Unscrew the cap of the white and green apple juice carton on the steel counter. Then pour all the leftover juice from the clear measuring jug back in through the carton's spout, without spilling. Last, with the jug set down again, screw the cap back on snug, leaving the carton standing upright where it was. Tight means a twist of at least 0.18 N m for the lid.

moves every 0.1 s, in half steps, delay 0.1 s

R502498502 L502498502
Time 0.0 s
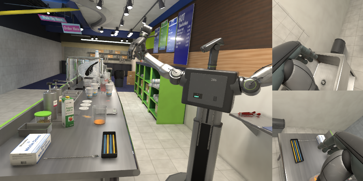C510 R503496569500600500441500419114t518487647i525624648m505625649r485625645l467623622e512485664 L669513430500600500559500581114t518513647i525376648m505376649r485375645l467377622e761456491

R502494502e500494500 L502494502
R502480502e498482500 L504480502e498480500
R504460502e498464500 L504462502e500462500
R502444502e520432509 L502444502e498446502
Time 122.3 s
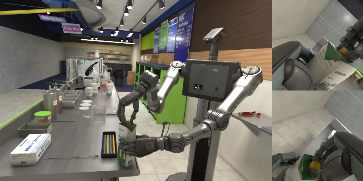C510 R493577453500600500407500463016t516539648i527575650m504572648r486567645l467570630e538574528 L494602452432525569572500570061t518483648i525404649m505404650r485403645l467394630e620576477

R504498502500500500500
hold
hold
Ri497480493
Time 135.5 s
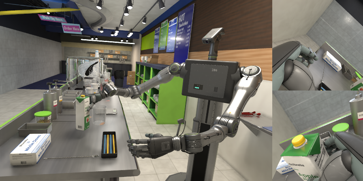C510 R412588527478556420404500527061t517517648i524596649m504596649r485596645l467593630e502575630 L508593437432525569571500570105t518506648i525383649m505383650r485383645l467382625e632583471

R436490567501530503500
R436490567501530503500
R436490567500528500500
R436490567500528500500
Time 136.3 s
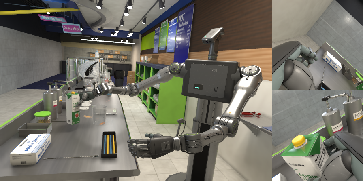C510 R388588549454556431417501556061t517517648i524596649m504596649r485596645l467593630e498569629 L508593437432525569571500570105t518506648i525383649m505383650r485383645l467382625e632583471

R448496555502526501500
R457500546502522501500
R470506534502516501500
R480514526500512500500
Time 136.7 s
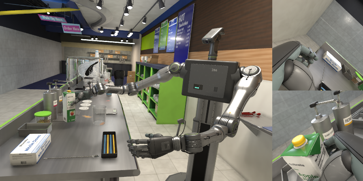C510 R377589558444556439426500567061t517517648i524596649m504596649r485596645l467593630e496567626 L508593437432525569571500570105t518506648i525383649m505383650r485383645l467382625e632583471

R491518513
R500522509
R505524503
R505522503
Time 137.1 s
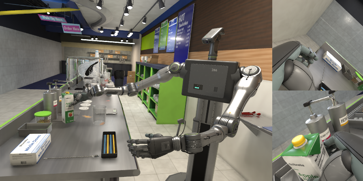C510 R374593561442556441429501571061t517517648i524596649m504596649r485596645l467593630e496568623 L508593437432525569571500570105t518506648i525383649m505383650r485383645l467382625e632583471

R505520503
R505514503
R506504501499500502500
hold
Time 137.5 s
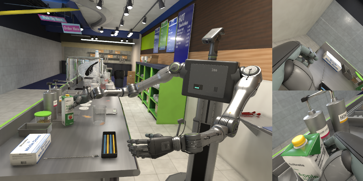C510 R374598561442556442429500571061t517517648i524596649m504596649r485596645l467593630e497570621 L508593437432525569571500570105t518506648i525383649m505383650r485383645l467382625e632583471

hold
hold
hold
hold
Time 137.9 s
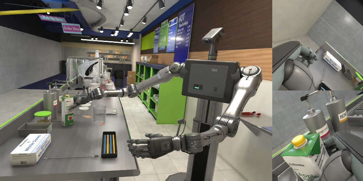C510 R374599561441556441430500571061t517517648i524596649m504596649r485596645l467593630e497570621 L508593437432525569571500570105t518506648i525383649m505383650r485383645l467382625e632583471

R508488502
R508486502
hold
hold
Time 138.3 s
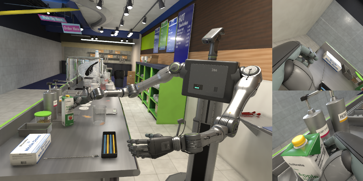C510 R374599561441556442430500571061t517517648i524596649m504596649r485596645l467593630e497570621 L508593437432525569571500570105t518506648i525383649m505383650r485383645l467382625e632583471

hold
R506494501
R506496501
hold
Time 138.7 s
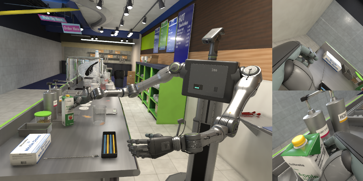C510 R374598561441556442430500571061t517517648i524596649m504596649r485596645l467593630e497570621 L508593437432525569571500570105t518506648i525383649m505383650r485383645l467382625e632583471

hold
hold
hold
R505494503
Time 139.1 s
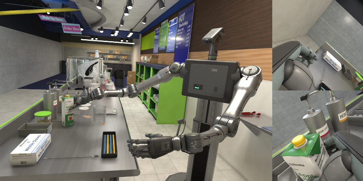C510 R374599561441556442430500571061t517517648i524596649m504596649r485596645l467593630e497571621 L508593437432525569571500570105t518506648i525383649m505383650r485383645l467382625e632583471

R505498503
R505502503
R506502501
R506502501
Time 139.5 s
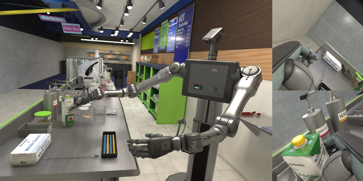C510 R374600561441556442430500571061t517517648i524596649m504596649r485596645l467593630e497571621 L508593437432525569571500570105t518506648i525383649m505383650r485383645l467382625e632583471

R508502502
hold
hold
R505498503
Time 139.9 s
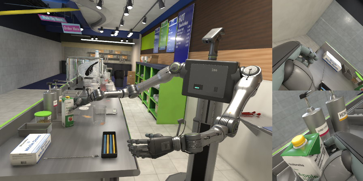C510 R374601561441556441429500571061t517517648i524596649m504596649r485596645l467593630e498572620 L508593437432525569571500570105t518506648i525383649m505383650r485383645l467382625e632583471

hold
hold
hold
hold
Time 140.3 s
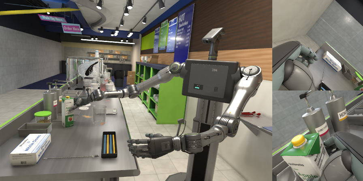C510 R374601561441556442429500571061t518517648i524596649m505596649r485595645l467593630e498572620 L508593437432525569571500570105t518506648i525383649m505383650r485383645l467382625e632583471

R504502500t503526495i500486498m500492498r500497500
Rt501509499i500495500m500497500r500499500
Rt499500500i500501500m500501500r500501500
Rt499499500l500501500
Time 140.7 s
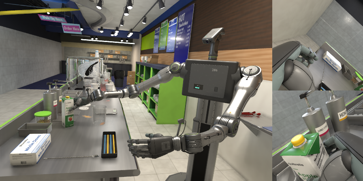C510 R374602561441556442429499571062t519516648i525596649m505596649r485596645l467593630e498572620 L508593437432525569571500570105t518506648i525383649m505383650r485383645l467382625e632583471

Ri499500500m500501500r500501500l500502500
Rt499500500i499500500r500501500
Rt499498500i500502500m500503500r500503500l500504500
R504496502t499493500i500507500m500507500r500506500l500509500
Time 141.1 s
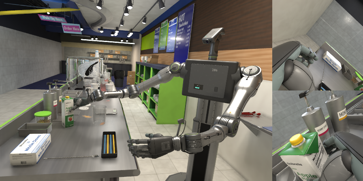C510 R374602561441556442430500571066t518514648i524598649m505598649r485597645l467595630e498572620 L508593437432525569571500570105t518506648i525383649m505383650r485383645l467382625e631583471

Rt500489500i501511500m500510500r500509500l500513499
Rt500492500i501508500m500507500
Rt500497500i501502500m500502500
Ri500498500m500498500r500501500
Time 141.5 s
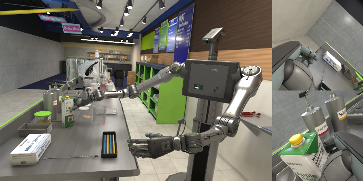C510 R374602561441556441430500571085t518505648i525608649m505607649r485605645l467608629e498572620 L508593437432525569571500570105t518506648i525383649m505383650r485383645l467382625e631583470

Rm500498500
hold
Rt500497500i500502500m500503500r500503500l500503499
R509492504t500494500i500506500m500507500r500507500l500506498
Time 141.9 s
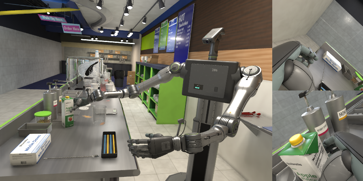C510 R374602561441556441430500571083t518505648i525606649m505606649r485606645l467608629e498572620 L508593437432525569571500570105t518506648i525383649m505383650r485383645l467382625e632583470

R515486510t500491500i500509500m500510500r500510500l500508497
R523478520t500492500i500509500m500509500r500508500l500506497
R532468529i500505500r500505500
R541454540
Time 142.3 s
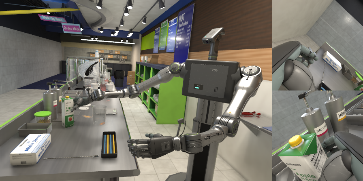C510 R375601562441556442430500571101t518496648i525615649m505615649r485616645l467616626e498572623 L508593437432525569571500570105t518506648i525383649m505383650r485383645l467382625e631583470

R548446544
R549440544l500499501
R545440540
R536448531l501500500
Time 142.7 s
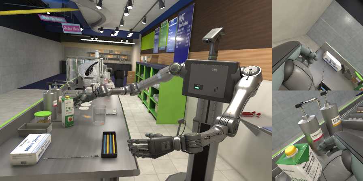C510 R382594569441556442430500571105t517495648i525617649m505617649r485618645l467618625e500568636 L508593437432525569571500570105t518506648i525383649m505383650r485383645l467382625e632583470

R525460521l500501500
R516474512
hold
hold
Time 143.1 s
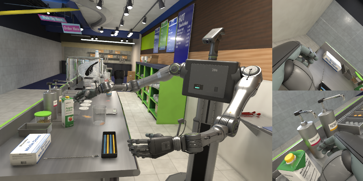C510 R386587573441556442430500571105t518495648i525617649m505617649r485618645l467617625e500563644 L508593437432525569571500570105t518506648i525383649m505383650r485383645l467382625e631583470

hold
hold
hold
hold
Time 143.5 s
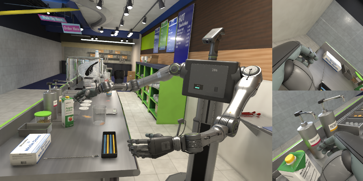C510 R387586574441556442430500571105t518495648i525617649m505617649r485618645l467616626e500562645 L508593437432525569571500570105t518506648i525383649m505383650r485383645l467382625e631583470

R502500501
hold
hold
hold
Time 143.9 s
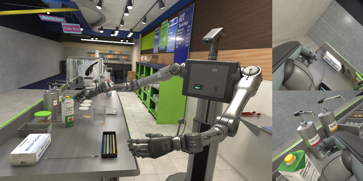C510 R386587574441556442430500571105t518495648i525617649m505617649r485618645l467616626e500563645 L508593437432525569571500570105t518506648i525383649m505383650r485383645l467382625e631583470

hold
hold
hold
hold
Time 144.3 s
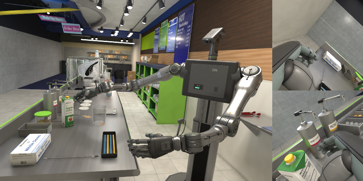C510 R386587574441556442430500571105t518495648i525617649m505617649r485618645l467616626e500563645 L508593437432525569571500570105t518506648i525383649m505383650r485383645l467382625e631583470

hold
hold
hold
hold
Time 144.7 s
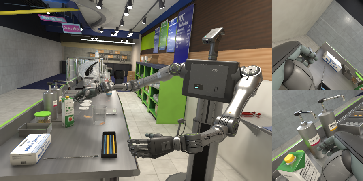C510 R386587574441556442430500571105t518495648i525617649m505617649r485618645l467616626e500563645 L508593437432525569571500570105t518506648i525383649m505383650r485383645l467382625e631583470

hold
hold
hold
hold
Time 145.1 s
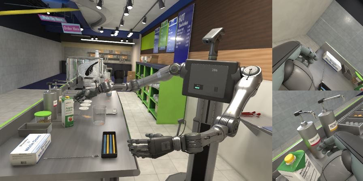C510 R386587574441556441430500571105t518495648i525617649m505617649r485618645l467616626e500563645 L508593437432525569571500570105t518506648i525383649m505383650r485383645l467382625e631583470

hold
hold
hold
hold
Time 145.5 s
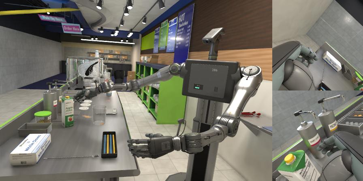C510 R386587574441556441430500571105t518495648i525617649m505617649r485618645l467616626e500563645 L508593437432525569571500570105t518506648i525383649m505383650r485383645l467382625e631583470

done
